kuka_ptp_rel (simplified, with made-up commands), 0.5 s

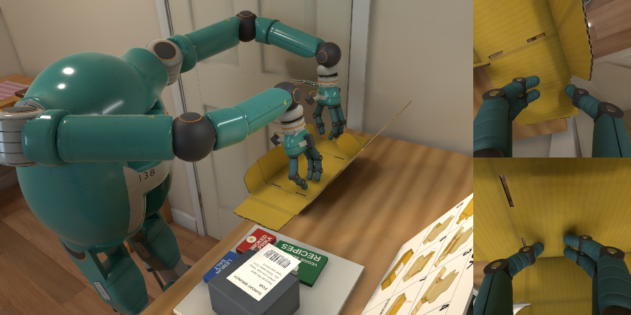R joints 102 0 -75 58 71 -85 3, 480 180 899, 25 -4 -97, 24 97 3, 28, tips 0 -21 143, 12 24 143, -12 25 146. L joints 69 90 -66 92 103 -72 -19, 466 435 911, 5 -14 -99, -80 58 -12, 36, tips 0 28 145, 12 -26 147, -12 -26 147. Torso joints 468. Base. Camera 736 -666 1503, -41 76 -51, 90 43 -9

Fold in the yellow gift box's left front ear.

R: PTP_REL {A1 0.00, A2 -0.05, A3 0.00, A4 -0.15, A5 0.01, A6 0.03, A7 -0.09}
R: GRIP(34.4)
R: SET_middle({middle_x 0.0, middle_y 1.5, middle_z 0.2})
L: PTP_REL {A1 -2.60, A2 3.66, A3 0.99, A4 10.94, A5 -2.39, A6 3.19, A7 -4.33}
L: GRIP(36.6)
